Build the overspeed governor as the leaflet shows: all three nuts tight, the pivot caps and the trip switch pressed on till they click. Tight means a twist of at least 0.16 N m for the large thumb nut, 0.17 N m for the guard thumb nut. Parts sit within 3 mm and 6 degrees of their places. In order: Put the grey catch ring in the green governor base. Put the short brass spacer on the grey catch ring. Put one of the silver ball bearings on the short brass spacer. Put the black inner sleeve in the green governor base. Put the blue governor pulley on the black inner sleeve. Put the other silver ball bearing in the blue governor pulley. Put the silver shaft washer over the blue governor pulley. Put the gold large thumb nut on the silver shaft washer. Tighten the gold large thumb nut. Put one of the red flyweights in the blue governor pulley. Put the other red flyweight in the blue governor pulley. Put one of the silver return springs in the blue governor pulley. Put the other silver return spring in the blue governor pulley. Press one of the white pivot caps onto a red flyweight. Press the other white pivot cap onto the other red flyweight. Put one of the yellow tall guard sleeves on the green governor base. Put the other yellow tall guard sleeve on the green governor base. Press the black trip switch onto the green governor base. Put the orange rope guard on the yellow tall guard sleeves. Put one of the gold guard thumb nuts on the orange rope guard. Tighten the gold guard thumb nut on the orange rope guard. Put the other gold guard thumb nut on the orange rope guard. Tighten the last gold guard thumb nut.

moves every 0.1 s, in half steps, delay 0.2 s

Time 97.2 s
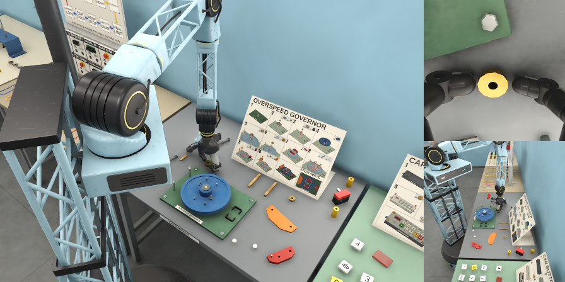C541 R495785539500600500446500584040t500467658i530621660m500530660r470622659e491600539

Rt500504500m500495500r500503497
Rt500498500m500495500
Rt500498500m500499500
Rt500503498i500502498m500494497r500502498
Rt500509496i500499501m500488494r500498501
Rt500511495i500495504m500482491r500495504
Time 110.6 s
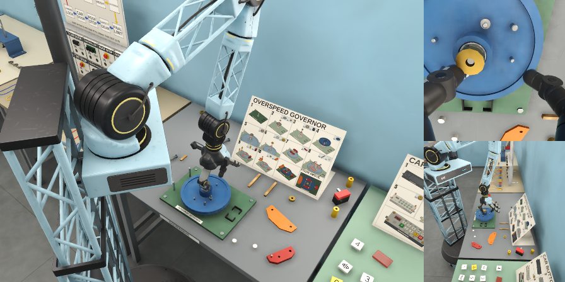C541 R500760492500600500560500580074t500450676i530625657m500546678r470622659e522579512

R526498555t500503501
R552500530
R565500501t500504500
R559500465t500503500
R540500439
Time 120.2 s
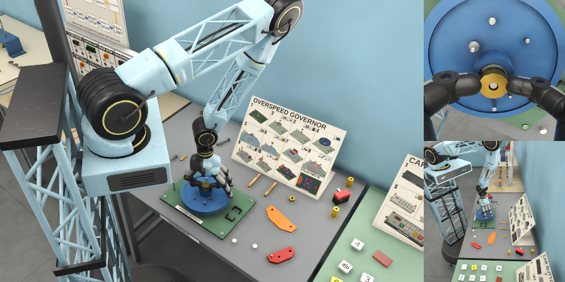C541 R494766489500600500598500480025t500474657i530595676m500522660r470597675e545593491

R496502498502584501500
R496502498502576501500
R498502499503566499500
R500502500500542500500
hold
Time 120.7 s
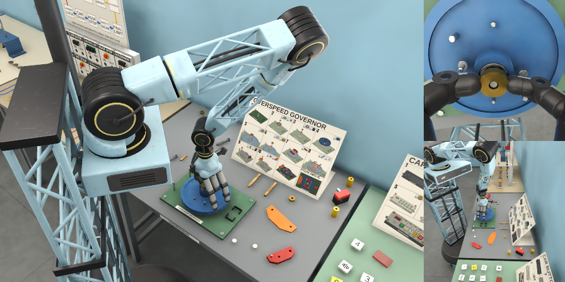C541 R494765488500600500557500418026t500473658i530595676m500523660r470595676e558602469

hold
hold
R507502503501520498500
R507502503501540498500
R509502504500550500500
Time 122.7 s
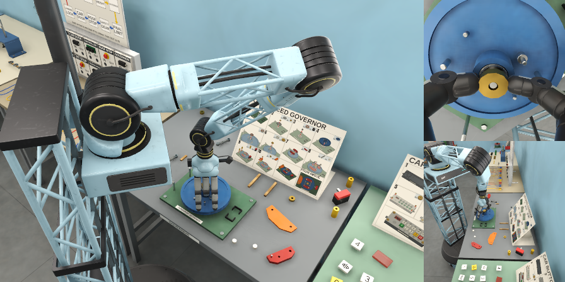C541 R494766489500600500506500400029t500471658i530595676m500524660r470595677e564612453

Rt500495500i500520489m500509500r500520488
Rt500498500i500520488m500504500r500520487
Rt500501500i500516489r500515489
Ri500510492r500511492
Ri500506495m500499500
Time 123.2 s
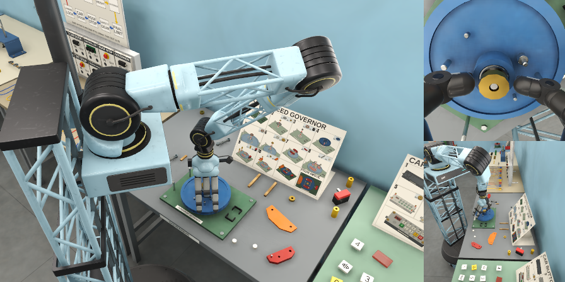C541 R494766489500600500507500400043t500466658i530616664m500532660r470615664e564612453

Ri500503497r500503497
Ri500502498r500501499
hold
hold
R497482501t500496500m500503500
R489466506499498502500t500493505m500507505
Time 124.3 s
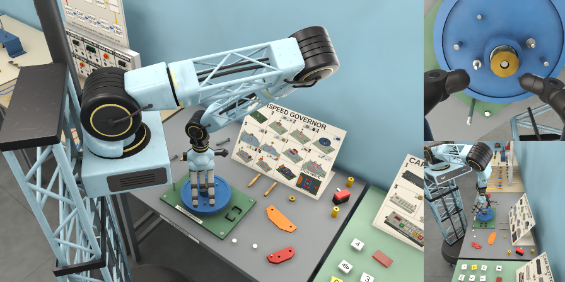C541 R488760492500600500512500401061t500458667i530625657m500542670r470625657e561608460

R418504575500474500500t500489501m500511501
R418504575500474500500t500489500m500511500
R419504573500476500500t500489500m500510500
R418506571499476502500
R416508570501476503500
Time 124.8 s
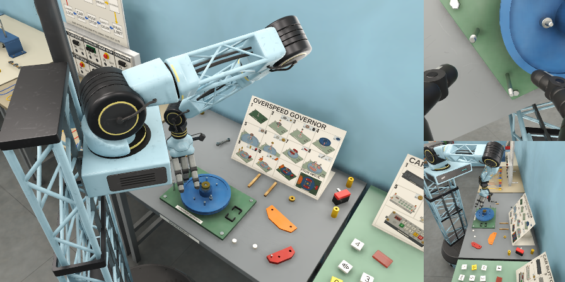C541 R467760510500600498533498406094t500441676i530625657m500558678r470625657e550614489

R415512567502476501500e434526584
R414516565502478501500
R413520562502478501500
R412522564504476502500
R413524562504476500500
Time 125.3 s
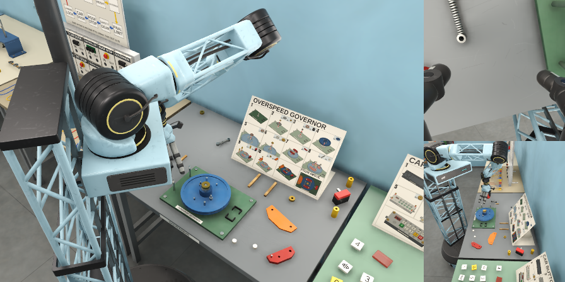C541 R446763527500600497552498414107t500434676i530625657m500564678r470625657e532619513

R416524561503476499500
R421520559502476501500
R428518553502478501500
R446518537504484502500
R465520524502490501500
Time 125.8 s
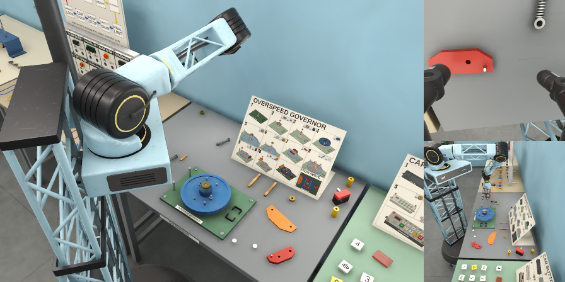C541 R425769543500600499568499427107t500434676i530625657m500564678r470625657e511625531

R485514513502496501500
hold
hold
hold
hold
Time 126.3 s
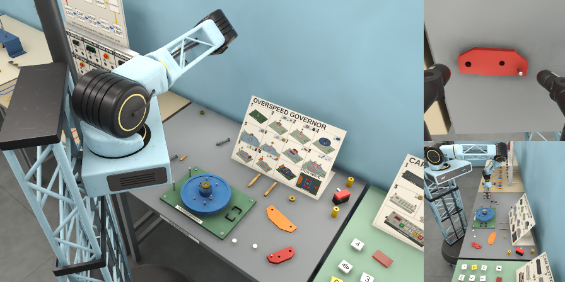C541 R417773549500600500574500433107t500434676i530625657m500564678r470625657e503628536

R500518500e501520498
R500538500
R501542498
R500530500
R498516499
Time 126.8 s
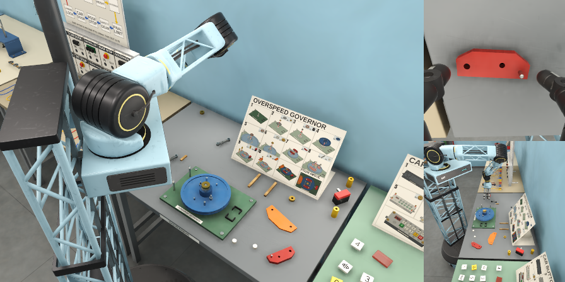C541 R417776549500600500574500433107t500434676i530625657m500564678r470625657e503632535

R500506500
hold
hold
Rt500506500m500495501
Rt500508500m500494501
Rt500507500
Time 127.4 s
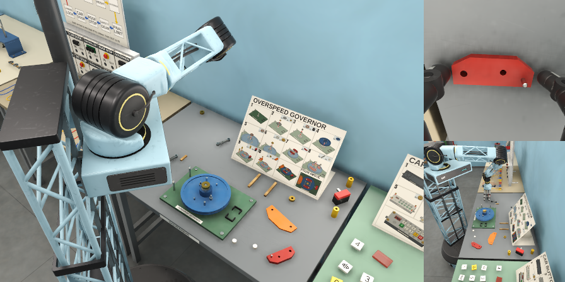C541 R416780549500600500574499433108t500434676i530625657m500565678r470625657e502634536

Rt500504500
Rt500498500
hold
Rt500502500i500499501m500492501r500499501
Rt500511500i500494505m500480500r500495504
Rt500520500i500493506m500468499r500493506
Rt500521500i500492506m500468498r500493506
Rt500522499i500492506m500468497r500492506
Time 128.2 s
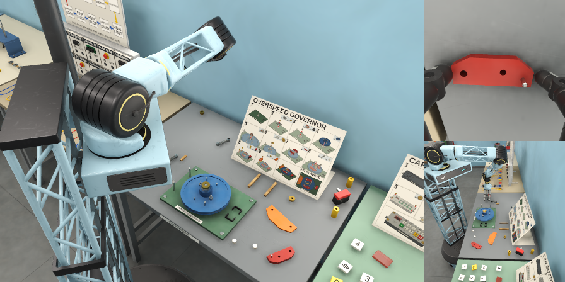C541 R417780549500600499574499433096t500438676i530621660m500558678r470622660e502634536

Rt500522498i500492506r500492506
Rt500522498i500492505m500468496r500492506
Ri500492505r500492505
Ri500492505r500492505
R500504500i500492505
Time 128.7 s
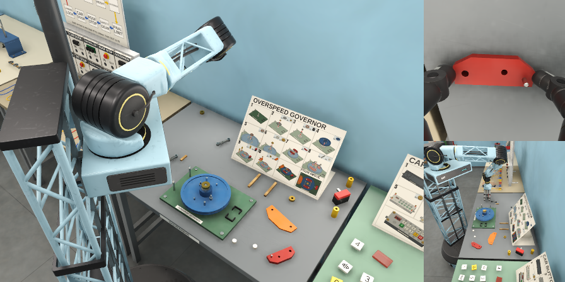C541 R417780549500600499574499433094t500441676i530609669m500557678r470611668e502634536

R503496499i500492505r500494503
R506488496i500493504
R520474489500498500500
R535462481i500498501r500496502
R560452470499496497500
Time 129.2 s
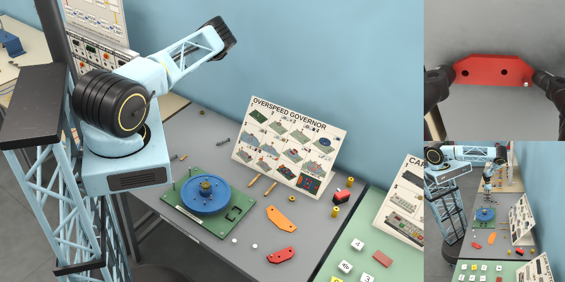C541 R417779549500600500574500433093t500440676i530598675m500557678r470600674e502634536

R579448461499496497500r500496502
R596448457499494497500
R602450458498492499500e574436441
R604454459496492498500e572434438
R603456456496492498500e566430435
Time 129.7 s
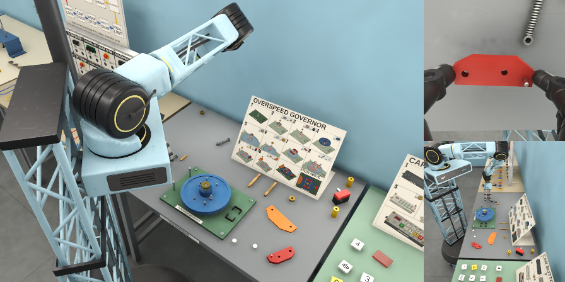C541 R435767540502600500577499436094t500440676i530597676m500557678r470596676e515620528

R605462453498494499500e558430434
R605466451498494499500e559434428
R605472446498496499500
R606478444498496499500
R603484441
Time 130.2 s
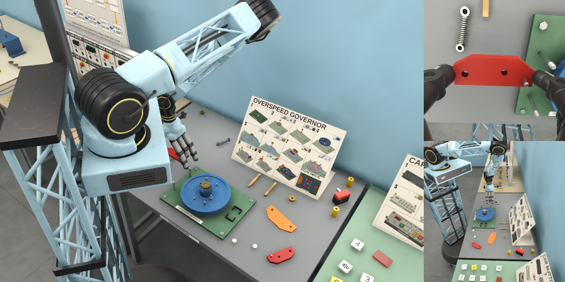C541 R461757529502600499581497441094t500440676i530597676m500557678r470596676e532604511

R602492438500498500500
R598502432
R596510427500502500500
R584518424502504501500e550500408
R570522426501504503500e547512409
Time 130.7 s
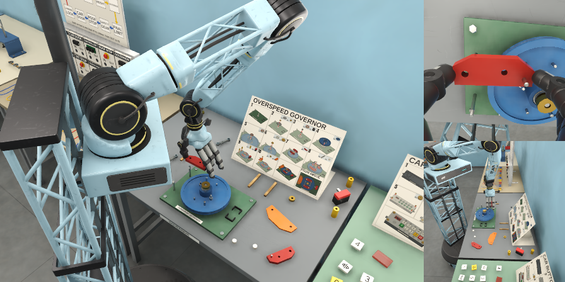C541 R487756513502600499582498443094t500440676i530597676m500557678r470596676e545592490

R548524441501504503500e536522429
R533520460e523518453
R516512479e511514476
R506504492e504504491
hold
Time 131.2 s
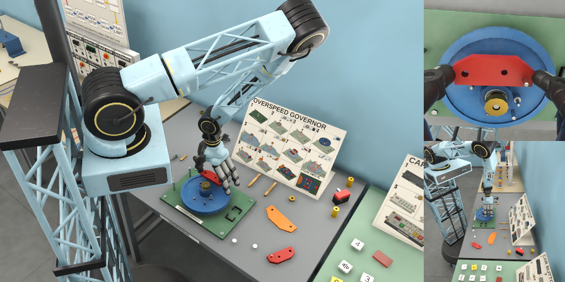C541 R501761499500600500580500440094t500440676i530597676m500557678r470596676e555595471

hold
R500498500
hold
hold
R500500500501502498500
R501504503502502495500
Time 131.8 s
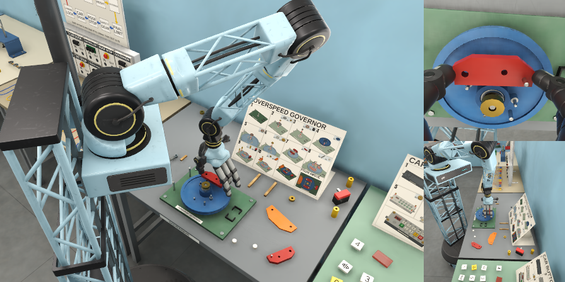C541 R501762498500600500580500440094t500440676i530597676m500557678r470596676e556595470

R501508503
R500512500
R500512500
R500512500
R500512500
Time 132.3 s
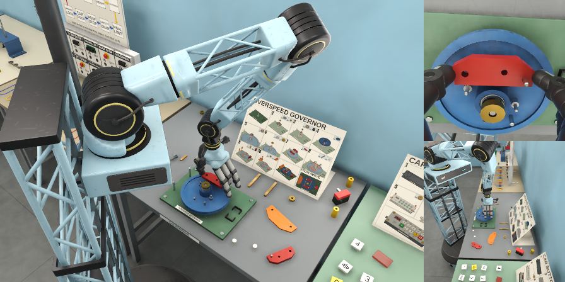C541 R501764499502600501580498439094t500440676i530597676m500557678r470596676e557599469

R499512497
R499508497
hold
R500498500
hold
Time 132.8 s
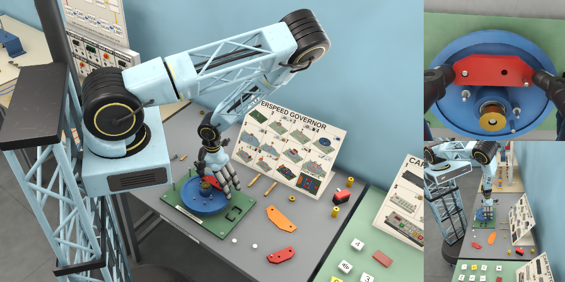C541 R501767499502600501579499439094t500440676i530597676m500557678r470596676e558602469

hold
R500502500
R500504500
R500504500
hold
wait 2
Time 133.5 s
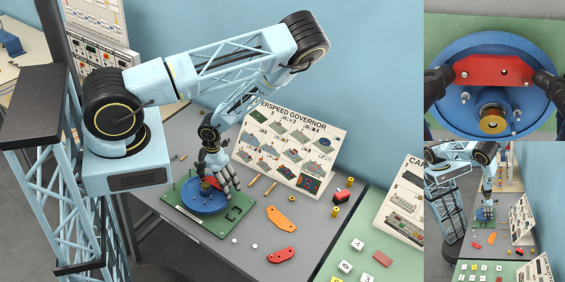C541 R501768499502600501579499439094t500440676i530597676m500557678r470596676e558603469

R500500500t500511500m500483499r500499500
Rt500501500m500500501r500499500
Rt500499500m500501500r500501500
Rr500501500
Rt500499500m500500499
Rt500499500
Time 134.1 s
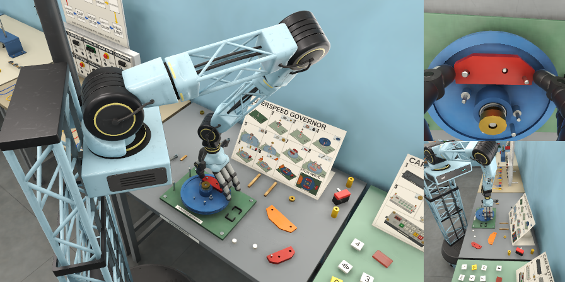C541 R501768499502600501579499439096t500440676i530597676m500559678r470596676e558604469

hold
hold
Rt500497501m500502501
hold
hold
hold
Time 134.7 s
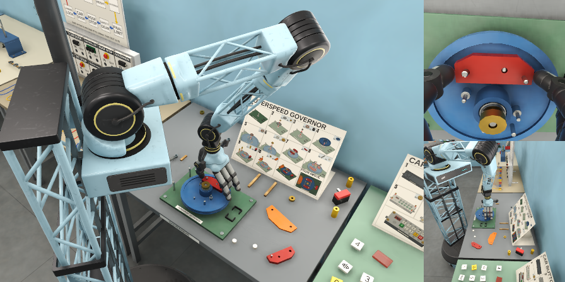C541 R501768499502600501579499439097t500439676i530597676m500559677r470596676e558604469

Rt500497500
R500500500
hold
Rt500496499
R500494500
R499488502
R499482502i500502499r500502499
R500482500t500496500i500514492m500504500r500515492
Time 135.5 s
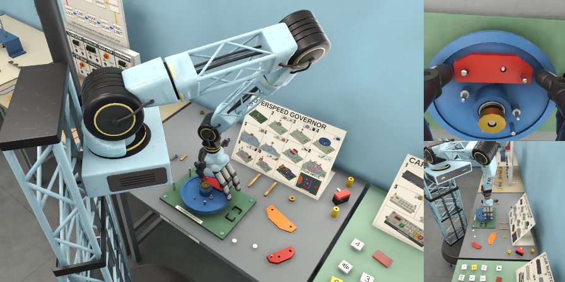C541 R501768499502600501580499439101t500437676i530597676m500561678r470596676e558603469

R501488498t500495500i500520487m500506500r500520487
Rt500495500i500520487r500519487
R498500499t500497500i500514490r500510492
Rt500499500i500509493
Rt500501500
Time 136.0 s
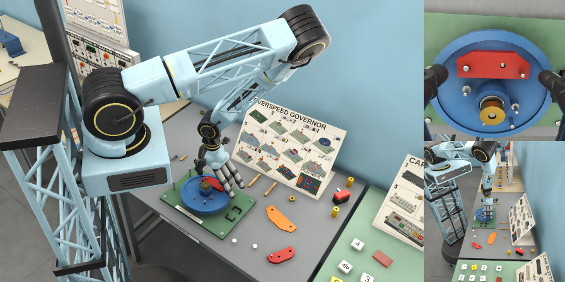C541 R501765499503600501580499439112t500431676i530615665m500566679r470612667e557600469

Ri500502498
Rr500505496
R506492496500498500500t500502500i500501498m500498500r500509492
R517478492500496500500t500502500i500502498m500496500r500508493
R538470480500490500500t500509501i500500499m500486501r500503497
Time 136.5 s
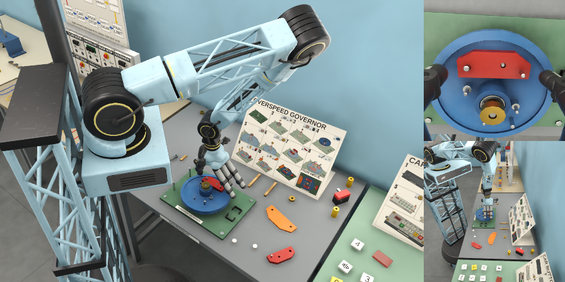C541 R501765499502600501579499439113t500431676i530622659m500567678r470617664e557600469

R564472465499484502500t500502500i500504496m500499500r500504496
R583480447499478502500t500505500i500503497m500493500r500503497
R590486435499472502500t500498499i500508493m500506499r500503497
R584494424499468502500
R581500416499464502500i500505496
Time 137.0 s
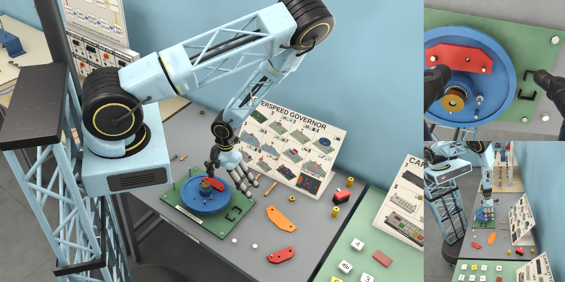C541 R515759490502600501587499450100t500436676i530619662m500559679r470619662e555587464

R575508411499462502500r500506494
R570516407498462499500
R564520406498462499500
R562522405498462499500
R562522405498462499500
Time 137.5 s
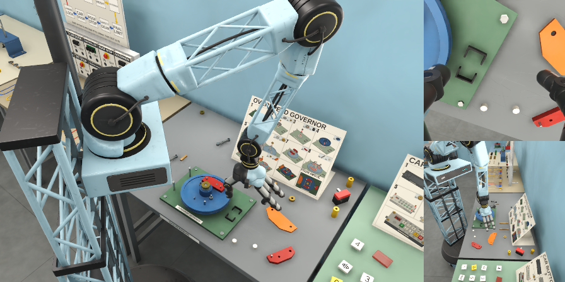C541 R534761469500600501598500480107t500434676i530624657m500564678r470619662e556579453

R561524402498462499500
R561524402498462499500
R559524403498460499500
R557522407498462499500
R555518411498464499500
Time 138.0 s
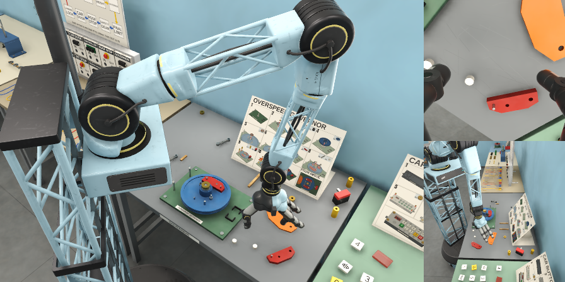C541 R549767445500600501599500515107t500434676i530624657m500564678r470619662e559582439

R546516426498472499500
R532520449500480500500
R518518471500488500500
hold
hold
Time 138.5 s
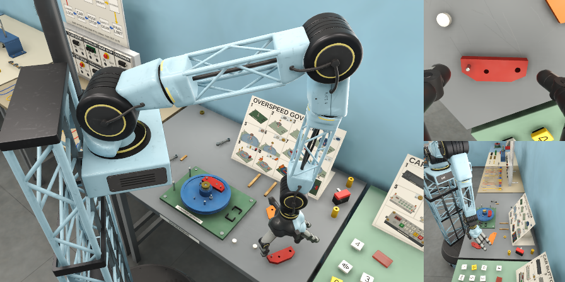C541 R561772427500600501592500540107t500434676i530624657m500564678r470619662e561587426

hold
R500500500
R500502500
R500514500
R500526500
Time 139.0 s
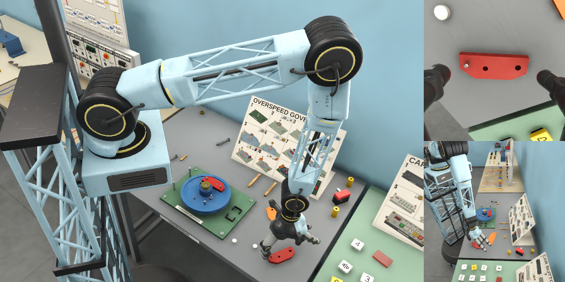C541 R561773426500600500591500541107t500434676i530624657m500564678r470619662e562588425

R500534500
R500532500
R500526500
R500520500
R500510500
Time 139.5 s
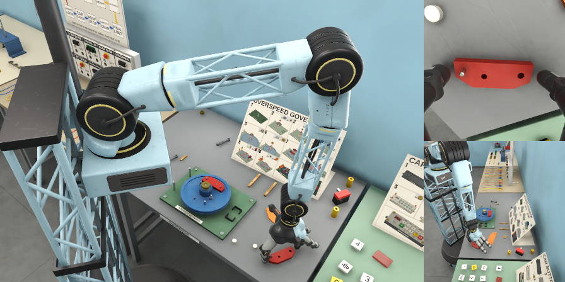C541 R561779426500600500591500541107t500434676i530624657m500564678r470619662e563594425

hold
hold
Rt500503500m500497500
Rt500506500m500494500
hold
Rm500493501
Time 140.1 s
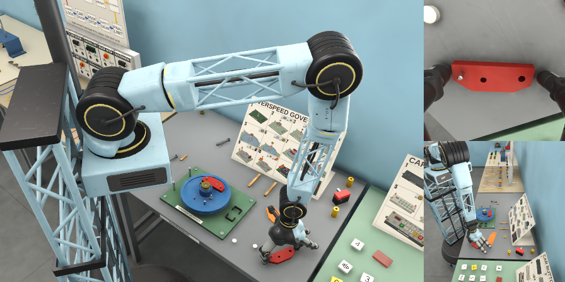C541 R561780426501600501591499541107t500434676i530624657m500564678r470619662e564596424

Rm500493501
Rt500500501m500493501
Rt500499501
hold
Rt500499500m500494501
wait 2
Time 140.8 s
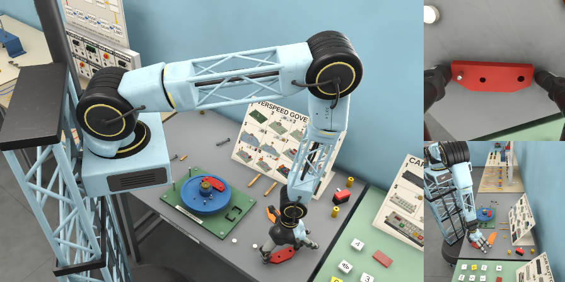C541 R561780427501600501591499541102t500435676i530624657m500561678r470619662e564596424

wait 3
Rt500504500m500494500
Rt500512500i500497503m500481500r500503498
Rt500520500i500493506m500470498r500499501
Rt500522499i500493506m500468497r500495504
Rt500523499i500492506m500468496r500491506
Rt500523499i500492506m500467496r500492506
Ri500492506r500493505
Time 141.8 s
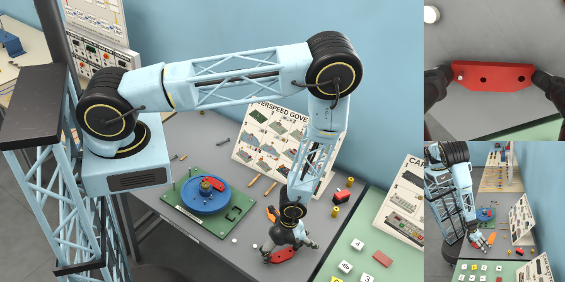C541 R561780427500600501591499541094t500439676i530619662m500556678r470618663e564596424

Ri500492505r500492505
Ri500493505r500494503
hold
R497500501i500495503r500495502
R495492502497502501500i500501499r500493504
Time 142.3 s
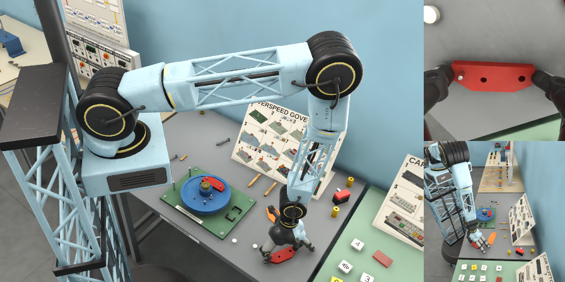C541 R561780427501600501591499541094t500439676i530607670m500556678r470605672e564596424

R486480507497506501500r500492504
R472466514500512500500i500499500r500494503
R449456525502520501500
R424452538501528503500i500495502r500498501e489460506
R411456552499534502500i500495502
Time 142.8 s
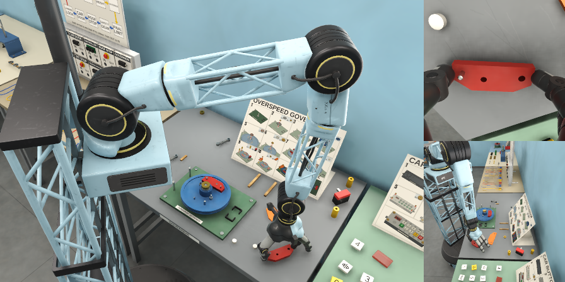C541 R559777428500600500593500537093t500439676i530606671m500556678r470597676e563592426

R404462562499538502500i500495502
R403468566500538500500i500494503
R403470566502538501500
R400472567502538501500
R400472567501538503500
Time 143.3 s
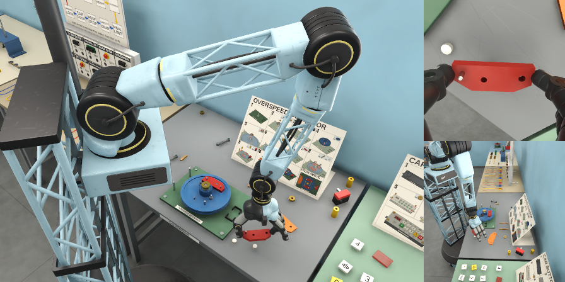C541 R537767441500600500600500508094t500440676i530598675m500556678r470595676e561585429

R400474567501536503500
R402476568502536501500
R401482570500538500500
R399488569500538500500
R403496570500538500500e515588526
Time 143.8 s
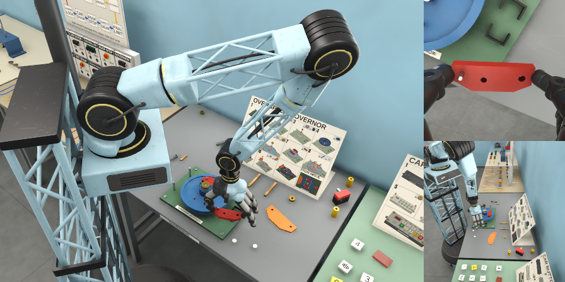C541 R512760457499600500597501475094t500439676i530595676m500556678r470595676e562589432

R411504572500536500500
R428510562502532501500
R451514550502524501500
R473512532502514501500
R489506515500506500500
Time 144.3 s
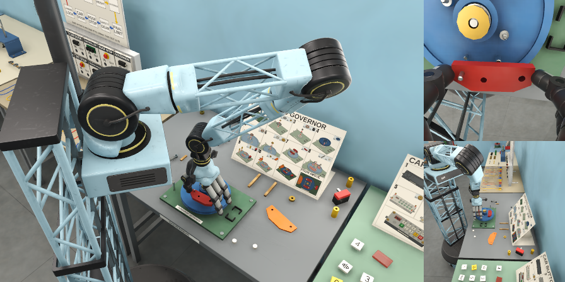C541 R490759474500600500584500446094t500439676i530595676m500556678r470595677e565610441

R497502503500502500500
hold
hold
hold
R502498501497500501500
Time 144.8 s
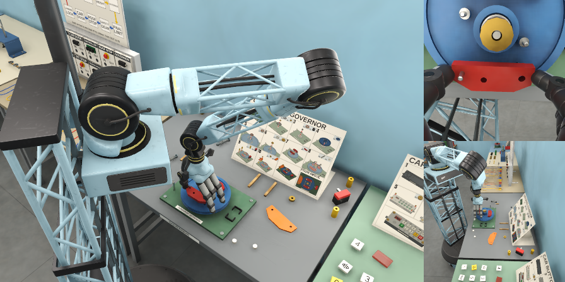C541 R486762479500600500580500440094t500439676i530595676m500556678r470595677e565616444

R503498503495500502500
R504500506492500503500
R504504506492500503500
R501510503
R500514500
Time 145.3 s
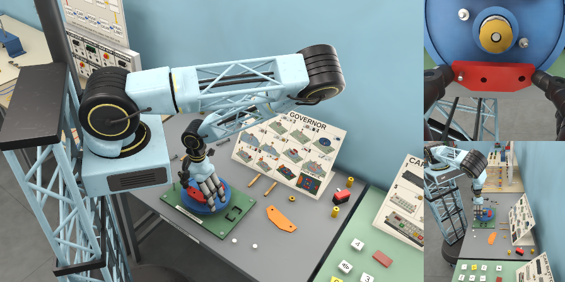C541 R487762479499600497580499440094t500439676i530595676m500556678r470595677e565614447

R499516497
R501516498
R500510500
R500502500
hold
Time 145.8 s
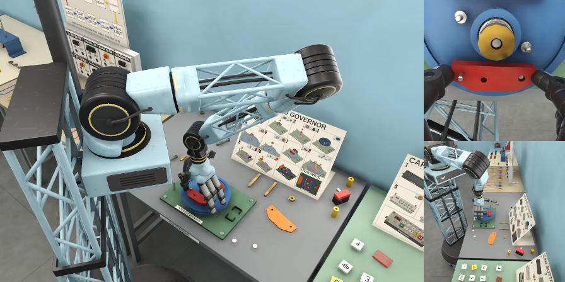C541 R487765479498600495580498440094t500439676i530595676m500556678r470595677e565617450

hold
R500502500
R498506499
hold
hold
